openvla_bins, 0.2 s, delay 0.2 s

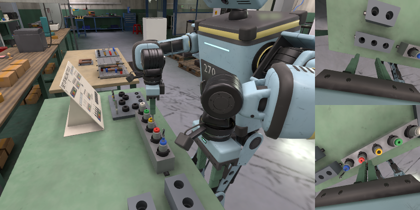R -19 22 736, 0 87 48, -6 -48 87, 5. L 120 163 442, 0 88 48, -31 -46 83, 46. Base. Camera 1413, 1 -88 -48

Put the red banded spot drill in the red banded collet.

130 131 126 128 128 128 0 128 128 128 128 128 128 107 128 128 128
